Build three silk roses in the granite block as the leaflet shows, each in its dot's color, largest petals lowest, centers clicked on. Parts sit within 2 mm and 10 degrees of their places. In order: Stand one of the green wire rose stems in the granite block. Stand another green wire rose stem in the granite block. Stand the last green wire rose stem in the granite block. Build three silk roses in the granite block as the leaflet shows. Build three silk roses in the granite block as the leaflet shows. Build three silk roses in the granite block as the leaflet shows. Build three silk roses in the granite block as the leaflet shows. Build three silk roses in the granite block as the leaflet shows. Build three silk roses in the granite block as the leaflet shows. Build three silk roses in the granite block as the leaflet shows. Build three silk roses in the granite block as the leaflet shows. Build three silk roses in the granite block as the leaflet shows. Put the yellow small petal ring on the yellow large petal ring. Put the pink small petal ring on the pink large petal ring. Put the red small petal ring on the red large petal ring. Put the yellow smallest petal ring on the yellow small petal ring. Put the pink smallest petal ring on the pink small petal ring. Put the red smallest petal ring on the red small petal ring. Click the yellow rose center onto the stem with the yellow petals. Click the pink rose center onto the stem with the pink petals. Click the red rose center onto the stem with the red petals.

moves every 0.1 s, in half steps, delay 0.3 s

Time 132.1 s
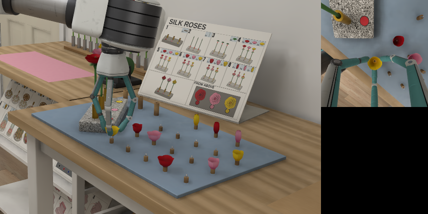C517 R473614570500600500583500444032t500479700i520511700m481511700e486532484

R491370518e507450517
R487370527
R487372538m501499499
R482380551
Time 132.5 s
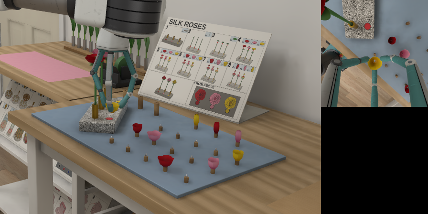C517 R472597572500600500583500444032t500479700i520511700m481512700e487526484

R479390569
R477408587m500499500
R476428604
R473450617
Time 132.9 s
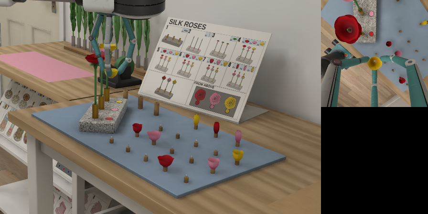C517 R471576578500600500583500444032t500479700i520511700m481511699e489518491

R474470625e490476618
R475486629m501500500
R478498630
R478506626
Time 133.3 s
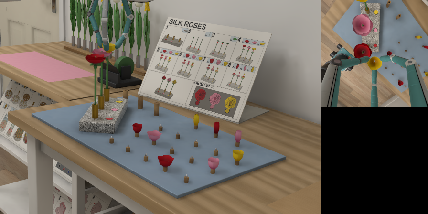C517 R467564596500600500583500444032t500479700i520511700m480511699e489512511

R481510621
R484510605
R487508581m501499500
R491504553
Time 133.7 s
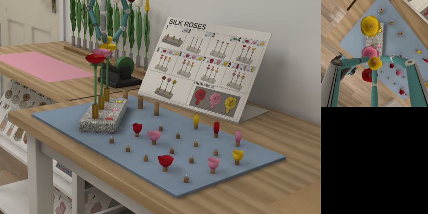C517 R464564618500600499583500444032t500479700i520511700m480511699e486509532

hold
R497498509
hold
hold
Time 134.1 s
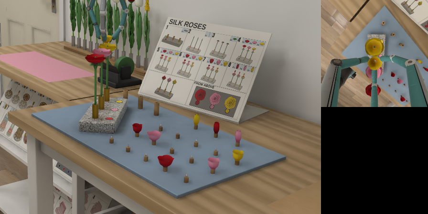C517 R462566632500600499583500444032t500479700i520511700m480511700e480509546

hold
R497498509
R498498520
R497498530
R497498537
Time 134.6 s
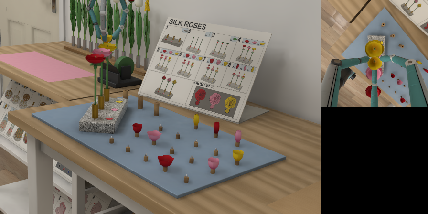C517 R462566632500600500583500444032t500479700i520511700m480511700e480509547

R497502532
R498508528
R499512517
R497514509
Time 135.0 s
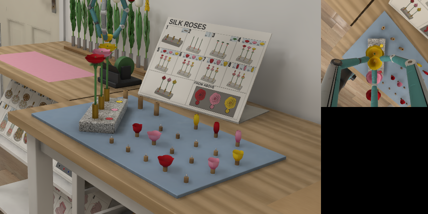C517 R462566637500600500583500444032t500479700i520511700m480511700e478509551

R497514503
R496514499
R497514499
R497512499
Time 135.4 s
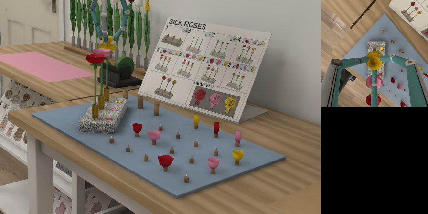C517 R462568640500600500583500444032t500479700i520511700m480511700e477509554

R498508501
hold
hold
hold
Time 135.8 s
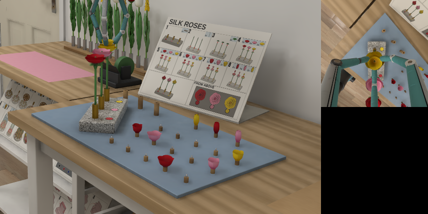C517 R462571640500600500583500444032t500479700i520511700m480511700e477511553

hold
Ri499500500
Rt500499500i501500500m499500500
Rt500498500i501501500m499501500
Rt500497500i502501500m498501500
Rt500497500i503502500m497502500
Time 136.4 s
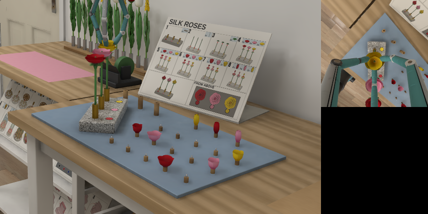C517 R462571640500600500583500444032t500479700i520512700m480511700e477511553

R496498499t500494500i505503500m495503500
hold
hold
hold
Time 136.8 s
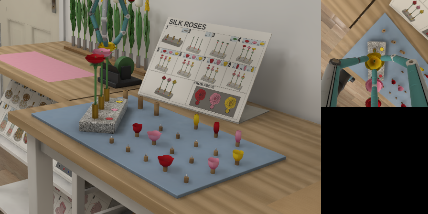C517 R462571640500600500583500444039t500475700i523513700m478513700e477511553

hold
hold
R501480496
R507464487
R522450462
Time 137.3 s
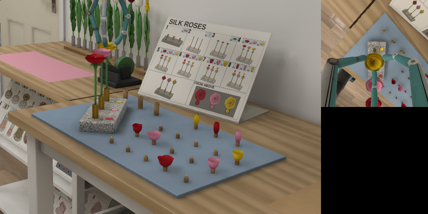C517 R462571640500600500583500444047t500471700i526515700m474515700e477511553

R538454434
R555474408500498500500
R561500393
R562524389498496501500
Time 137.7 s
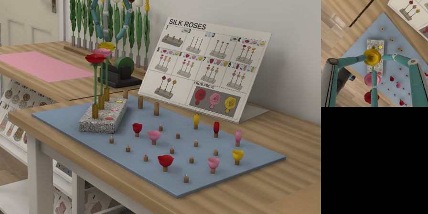C517 R465566637500600500583500444047t500471700i526515700m474515700e478509551

R558542390498494501500
R555554393498494501500
R552562396500494500500
R550570399500494500500
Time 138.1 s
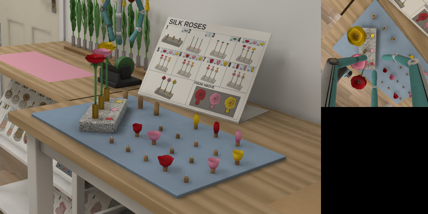C517 R476566619500600500584500445047t500471700i526515700m474515700e485510534

R549574401500494500500
R548578404498494501500
R546582406498494501500
R545584409498494501500e494528406
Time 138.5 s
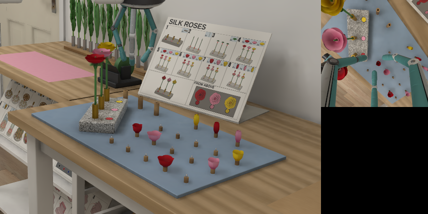C517 R485577601500600501586500449047t500471700i526515700m474515700e489516515

R541588410500494500500
R539588415
R535584422
R527570439
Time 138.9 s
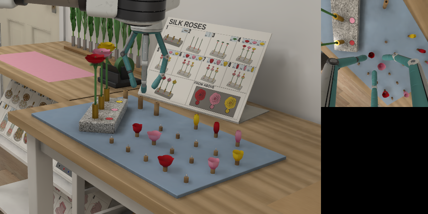C517 R494592585500600500588500452047t500471700i526515700m474515700e489522498

R519552459
R510528478
hold
hold
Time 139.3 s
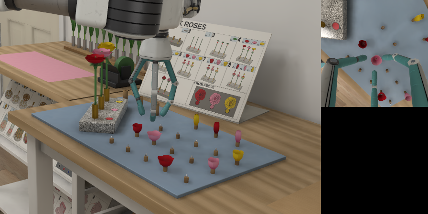C517 R500606572500600500588501453047t500471700i526515700m474515700e487526485

hold
R496508501
R496518501
R496532501
R498538501
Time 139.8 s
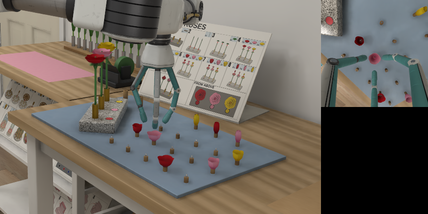C517 R501609570500600500588500453047t500471700i526515700m474515700e486528483

R498538501
R498530501
R496518501
hold
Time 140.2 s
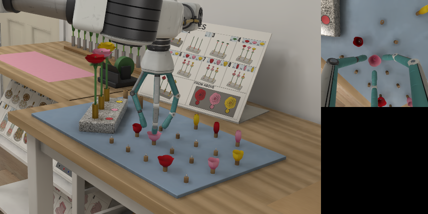C517 R501613570500600500588500453047t500471700i526515700m474515700e486529483

R497500499
Rt500503500i497498500m503499500
Rt500506500i495497500m505497500
Ri495497500
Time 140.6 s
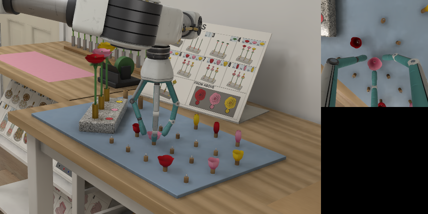C517 R501618571500600500588500453047t500471700i526515700m474515700e486531484

Rt500501500i499499500m501499500
Rt500502499i497498499m502499499
Rt500502500i498499500m502499500
Rt500502500i497499500m502499500
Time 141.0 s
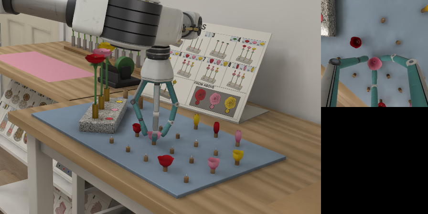C517 R501618570500600500588500453036t500476700i522512700m479512700e486531484

Ri499500500
Rt500502499i498499499m502499499
hold
hold
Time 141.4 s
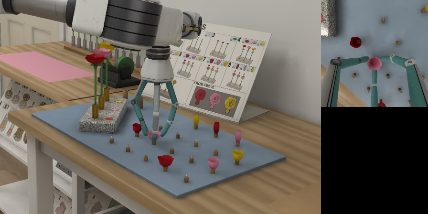C517 R501618570500600500588500453032t500478700i519511700m480511700e486531484

Rt500501500
hold
hold
R496488501
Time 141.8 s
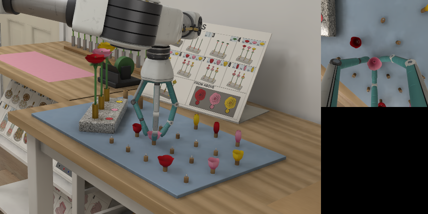C517 R501618570500600500588500453031t500478699i519511699m481511699e486531484

R494474502
R490450509
R482430516
R472406530
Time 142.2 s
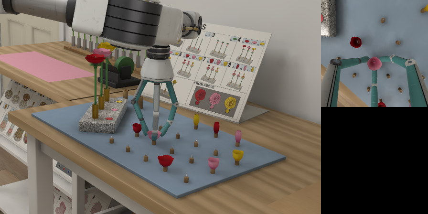C517 R501617570500600500588500453031t500478699i519511699m481511699e486531484

R462390539
R454382548m501499500e511458543
R448380554
R442384558
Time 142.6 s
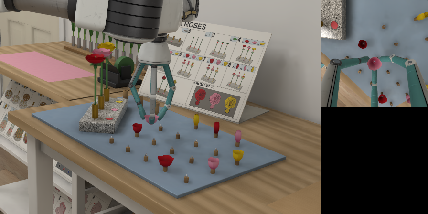C517 R498605574500600501588500453031t500478699i519511699m481511699e487528485

R437388561m502499500
R430396566
R426404571
R417416578
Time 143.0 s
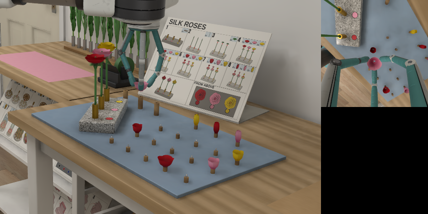C517 R489585583500600501588500453031t500478699i519511699m481511699e489521493

R412430582
R409452585
R411470584e487480594
R427490569e486484578
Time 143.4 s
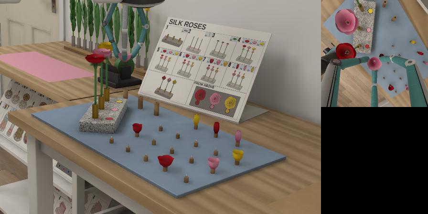C517 R477570595500600500588500453031t500478699i519511699m481511700e490514507

R447500552e489492554
R469502528e493500531
R485502513
hold
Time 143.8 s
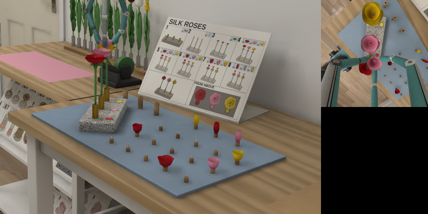C517 R463565609500600500588500453031t500478699i519511699m481511700e488510524

hold
hold
R497498511
R496498520
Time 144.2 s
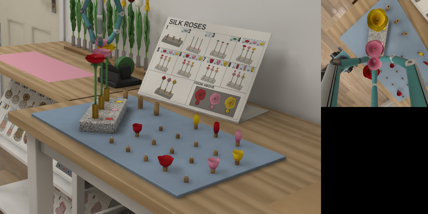C517 R461566611500600500588500453031t500478699i519511699m481511700e487510528

R495498531
R496498535i499499500
R496502535
R496508528
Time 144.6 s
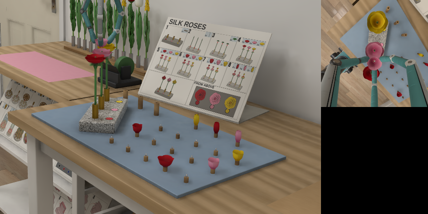C517 R461566613500600500588500453031t500478699i519511699m481511700e486510529

R497512518
R496514508
R496514501
R497514499
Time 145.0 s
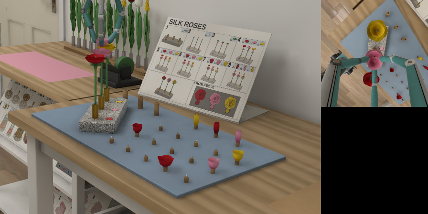C517 R461567619500600500588500453031t500478699i519511699m481511700e485510534

R498514501
R498512501
R496508501
hold
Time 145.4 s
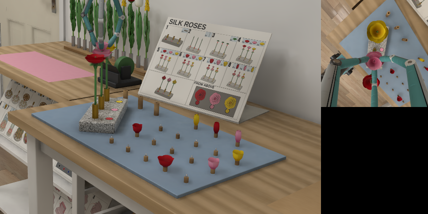C517 R461569619500600500588500453031t500478699i519511699m481511700e485511535

hold
hold
Rt500501500i499500500
Rm501500500
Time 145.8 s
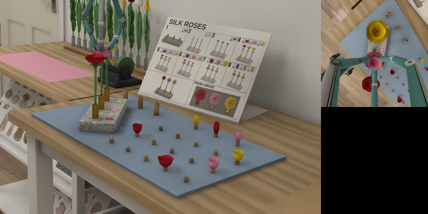C517 R461571619500600500588500453031t500478699i519511699m481511700e485512535

Rt500499500i501500500m499500500
Rt500498500i501500500m499501500
Rt500497500i502501500m498501500
Rt500497500i503502500m497502500
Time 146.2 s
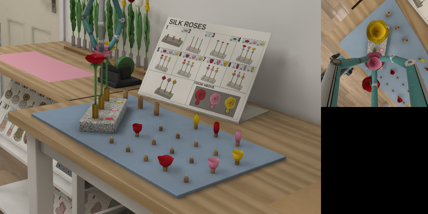C517 R461571619500600500588500453031t500478699i519511700m481511700e485512535

Rt500495500i505503500m495503500
hold
Rt500497500
Ri501501500
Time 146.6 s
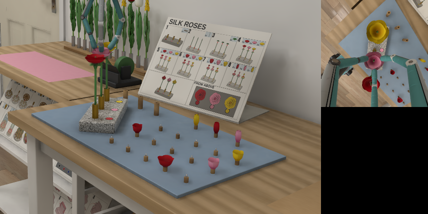C517 R461571619500600500588500453038t500475699i522512700m478513700e485512535

hold
hold
hold
R501482496
R504466486
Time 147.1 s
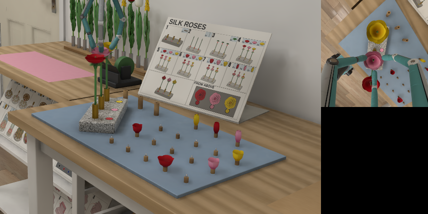C517 R461571619500600500588500453046t500471699i525515700m475515700e485512535

R517452461
R530450434
R544464407
R552484392
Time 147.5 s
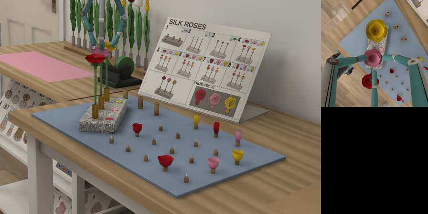C517 R462568618500600500588500453046t500471699i525515700m475515700e485511534

R557506386
R557522386
R556534389
R554540391
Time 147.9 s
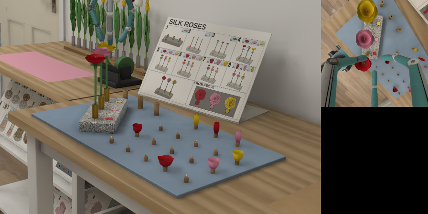C517 R470563602500600501588501453046t500471699i525515700m475515700e488510520

R553548394
R552552396e484520386
R550556397
R550560397
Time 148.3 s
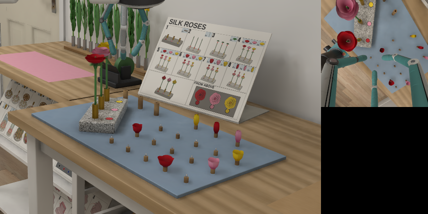C517 R480569583500600501588501453046t500471699i525515700m475515700e489514499

R548562399
R549566401
R549568401
R548570404
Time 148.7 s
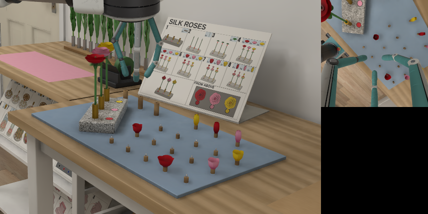C517 R489579565500600501588501453046t500471699i525515700m475515700e486517480

R546572404
R546574406
R544572411
R540570419
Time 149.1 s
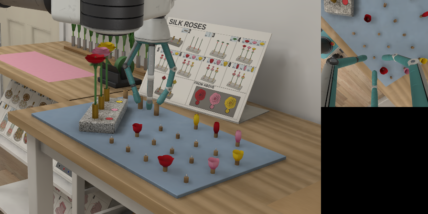C517 R498591549499600500588501453046t500471699i525515700m475515700e480521463

R530558434
R521542454
R511522476499500498500
hold
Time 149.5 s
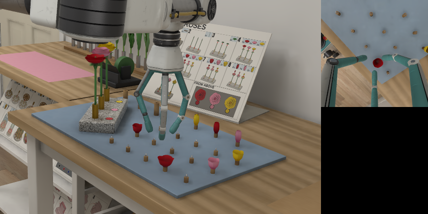C517 R506604534499600500588501453046t500471699i525515700m475515700e473523452

hold
R496498499
hold
hold
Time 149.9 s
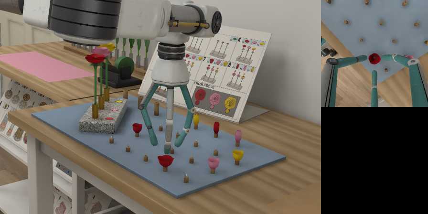C517 R508609529500600500588500453046t500471699i525515700m475515700e471523449

R498506501
R498518501
R498532501
R498540501
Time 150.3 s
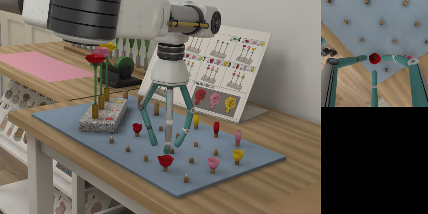C517 R508609529500600500588500453046t500471699i525515700m475515700e471523449

R496538501
R496528501
R496516501
hold
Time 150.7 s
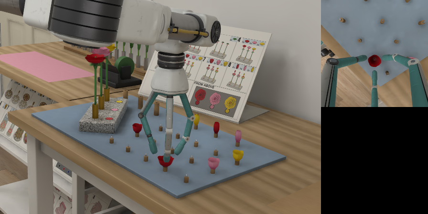C517 R508615529500600500588500453046t500471699i525515700m475515700e471524450

R498500501
Rt500502500i497498500m503498500
Rt500505500i495497500m505497500
hold
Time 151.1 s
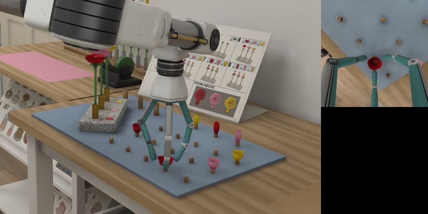C517 R508618529500600500588500453046t500471699i525515700m475515700e472525450

Rt500505500i496498500m504498500
Rt500501500
Rt500501500m502499500
Rt500501500m500499500
hold
